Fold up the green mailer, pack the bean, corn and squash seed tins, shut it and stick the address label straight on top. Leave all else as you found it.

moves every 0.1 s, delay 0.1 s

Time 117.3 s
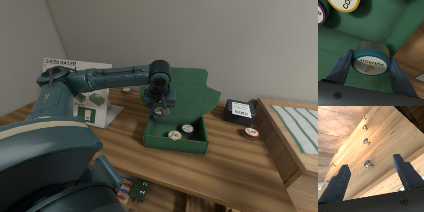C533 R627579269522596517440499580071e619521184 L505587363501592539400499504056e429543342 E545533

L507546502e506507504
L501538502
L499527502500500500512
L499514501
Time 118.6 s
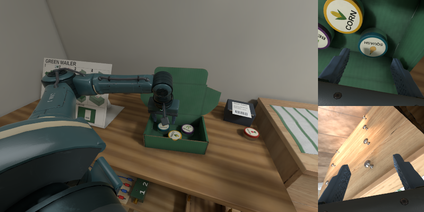C533 R627579269522596517440499580071e619521184 L509592360506594533403498523068e430544343 E545533

L511472469496517502500
L515481463496516502500e514489506
L517488459495516502500
L517492457495516502500
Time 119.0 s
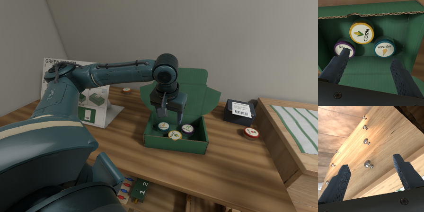C533 R627579269522596517440499580071e619521184 L514581346511596525412498547068e434540344 E545533

L517493457495516502500
L517492458495516502500
L516492460495515502500
L510495475497510501500
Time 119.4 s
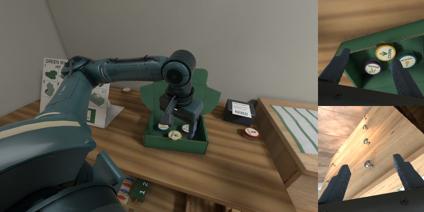C533 R627579269522596517440499580071e619521184 L521577327512598515426499567068e444536348 E545533

L503499492
hold
hold
hold
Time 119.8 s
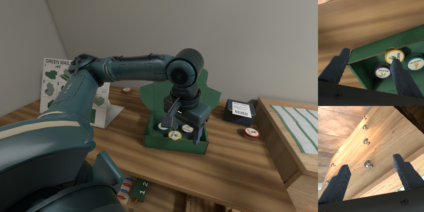C533 R627579269522596517440499580071e619521184 L523577323513598512430500571068e449535349 E545533

hold
hold
L501500501
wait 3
B500500503
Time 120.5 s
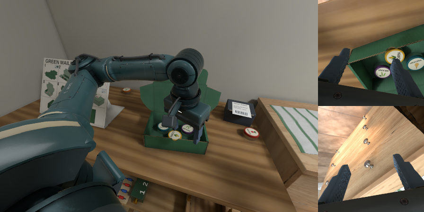C533 R627579269522596517440499580071e619521184 L523577323513598512430500571068e449535349 E545533

B500500512
B500499525
B500499538
B501499548
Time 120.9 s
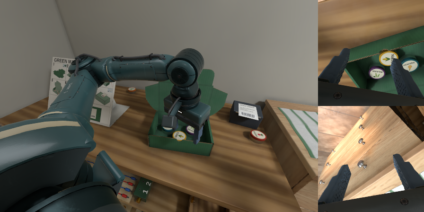C533 R627579269522596517440499580071e618521182 L523577323513598512430500571068e451535350 E545533

B501498557
B501498565
B500498571
B500498573
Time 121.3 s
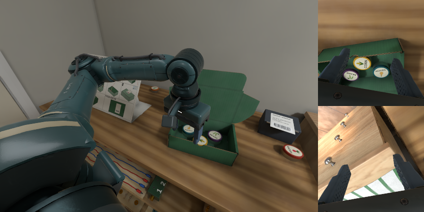C533 R627579269521596517440499580071e618521181 L523577323513598512430500571068e452535350 E545533

B501498575
B501498572
B501498568
B500498562
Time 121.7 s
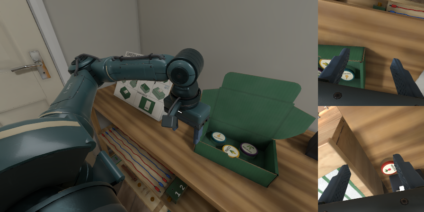C533 R627579269521596517440499580071e618521181 L523577323513598512430500571068e452535350 E545533

B500499553
B500499544
B501499532
B501499520
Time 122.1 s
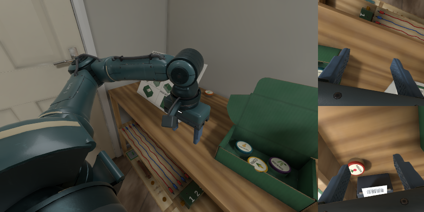C533 R627579269522596517440499580071e619521183 L523577323513598512430500571068e451535350 E545533

hold
hold
hold
hold
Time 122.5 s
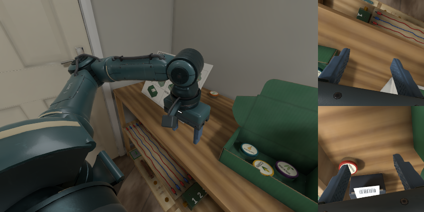C533 R627579269522596517440499580071e619521184 L523577323513598512430500571068e449535349 E545533

hold
E490501
E466504
E432508
E401512
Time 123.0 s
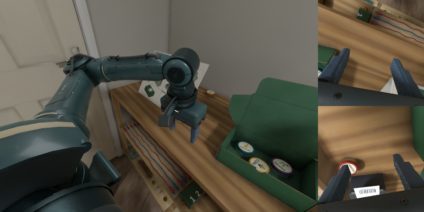C534 R625579274521596518437499577071e621521190 L519576324512598513427500568068e444535347 E542533

E381514
E377514
E390513
E419510
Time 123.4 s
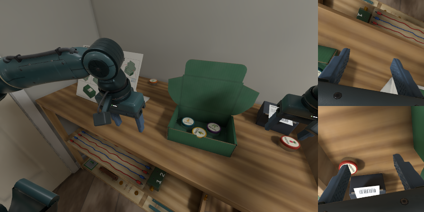C537 R591578326510596526408499540071e626520248 L474575322505598517404500527068e397534308 E515537

hold
hold
hold
hold
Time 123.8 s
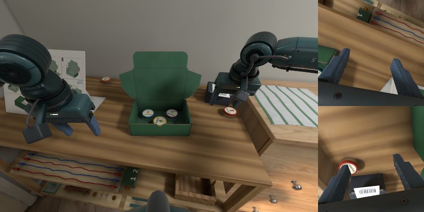C539 R562577347503596527401499514071e616520282 L450575311500598518400500500068e380533277 E499539

hold
hold
hold
R484484507500499500500 L509490519
R468469513501496501500 L519480538500501500500
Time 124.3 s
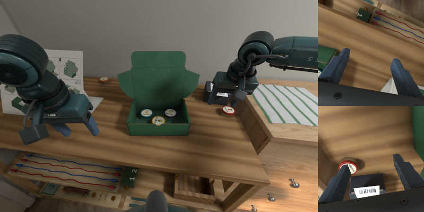C539 R560577347503596527401499513071e616520283 L450574312500598518400500499068e379533276 E499539

R463466515503490502500 L523477546502504498500
R466468514504485504528 L523477545505508496531
R466468514505482505500 L523475545507510495500
R467470515506482505500 L523476546508511495500e520491517
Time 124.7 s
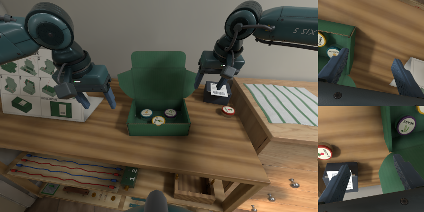C539 R544562354494595531400495496076e607514289 L460564331505598521400504508075e390530288 E499539

R469473520506482505500 L524476547508512495500
R473477525505483504500 L523476546508512495500
R483488530504486504500 L521479548508511495500
R492497531503490503500e486505511 L518483549508511495500
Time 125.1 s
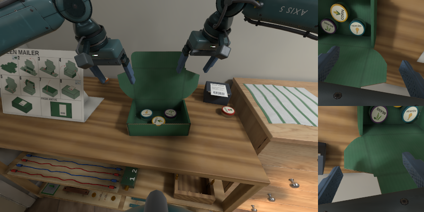C539 R532551364479591535405490469099e600513294 L470554352517594530404509526099e400527296 E499539

R498501520502495502500 L512491546507509496500
L504499538505506497500
L501501523
R501500500 L500501508
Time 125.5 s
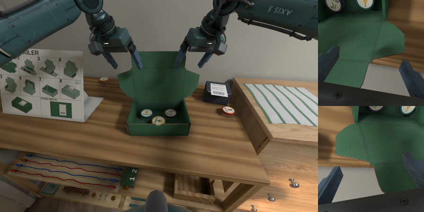C539 R531551371474590535408488462099e596514297 L474551370526591534408512537099e409527302 E499539

hold
hold
R497511505 L503511506
R494521510 L506521512e506506504
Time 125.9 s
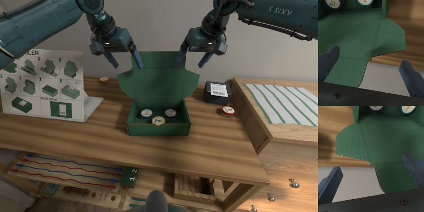C539 R531551371474590535408488463099e596514297 L475551371526590535408512537099e410528303 E499539

R493523510 L507523512500500499500
R495517506500502500500 L505517507500498499500
R498510500500511500500 L501510500500489500500
R501504496500520499493 L499504496500480501493
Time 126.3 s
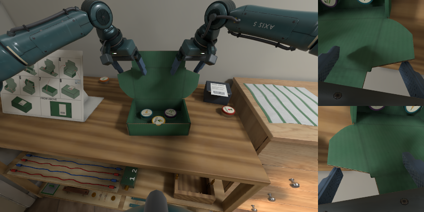C539 R528560374475590536407488466099e594518300 L477560375525590535407513534099e412531304 E499539

R500500492499523499500 L500500492500477501500
R498501490498522501489 L502501491499478500489
R497502491497521503500 L504502491498479497500
R494503491497520505488e494491499 L506502491497480495488
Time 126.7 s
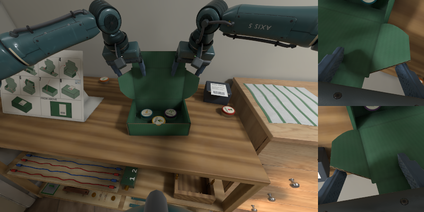C539 R528560371488591541401488498085e592514299 L477560371512590541401512502085e413529304 E499539

R494504493498520506500 L506504493497480494500
R491504494499518507485 L509504495499482493485
R490504496500515510500 L511504496501485490500e499501500
R489503498502512512486 L511503498503488488486
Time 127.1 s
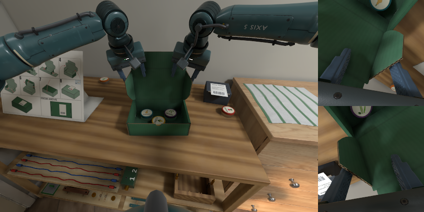C539 R525562368491590542406479526062e590511299 L480561368509590542406521474062e414529305 E499539

R490502499504507513500 L510502499504493487500
R492501500504501512515 L508502501504499488515
R500500499501493503500 L500500500501507497500
R508498498498485493529 L492498498497515507528
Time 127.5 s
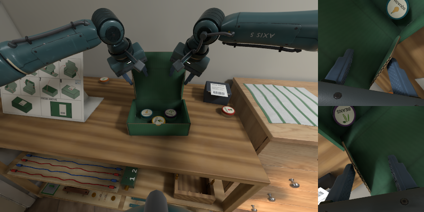C539 R522562368480586547413463531060e594513298 L483562368520586547413538469061e410531303 E499539

R513491499496477491500 L487490498496523509500
R514481501495473494524 L487481500495528506523
R513469502493476496500 L488469501493525504500
R510460503491481496507 L490460502490519503506
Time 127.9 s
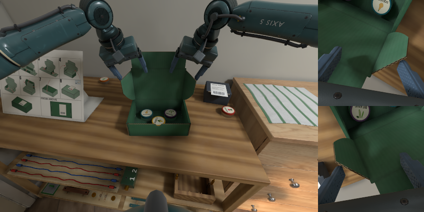C539 R528556367476591533403474501095e596515298 L478556368525591533404526500096e410530303 E499539

R506457505490487497500 L494457505489513503500
R503459509490492498500 L497460509490507503500
R502473514492501496500 L499473513492498504500
R501487516495510493500 L498487517495490506500
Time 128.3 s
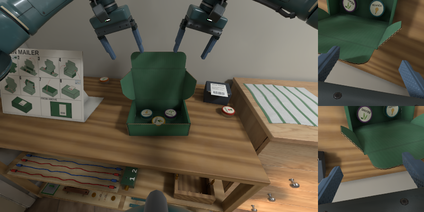C539 R530538371475596515403477489098e584510301 L476538371525596515403523511098e423520306 E499539

R501496512498509494503 L498496512498491506503
R501499505
R501500501500501500500 L499500501
hold
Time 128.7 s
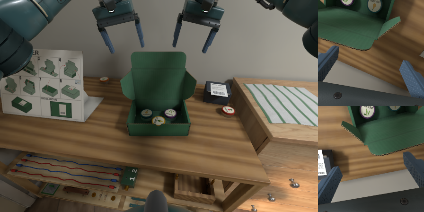C539 R530536374483598514402483498101e572508304 L475536374518597513402518501101e435515306 E499539

hold
R501507498 L500507499
R501513496500499500500 L500513497500501500500
R501513497500498500500 L499513497500502499500e486505500
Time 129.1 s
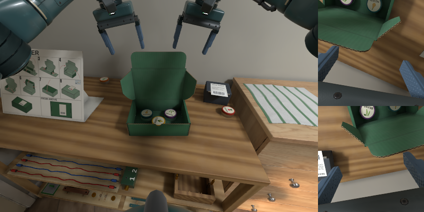C539 R531538374482597513402482499101e573509304 L475538374517597514402517501101e434516307 E499539

R500509497500498500500 L500509497500502499500
R500508491500497500500 L499508492500503500500
R500511487500496500500e518499494 L499511488500504501500
R500517484499496499500 L499517485499504501500
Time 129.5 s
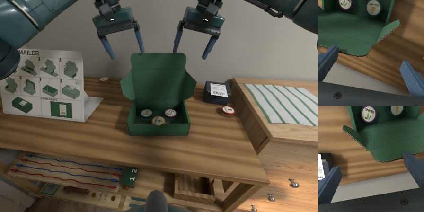C539 R530541371480597514402481494101e579510303 L475540371520597514402520506102e428518307 E499539

R501523483499496498500 L499524484499503502500
R502531486499496497500 L498531487499503503500
R503531488499495497500 L497531489499504503500
R502529493499495497500 L497529493500505503500
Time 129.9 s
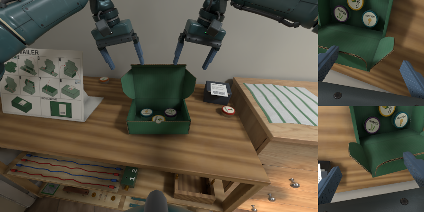C539 R531549363480597512402481488102e588511300 L475549364521597512403519512102e418523305 E499539

R500530499500495497484 L500530499500506503485
R496528508501491497500 L504528508500509504500
R491522512500487498483 L509522512500512502480
R488510506496490511500 L512510506497510489500
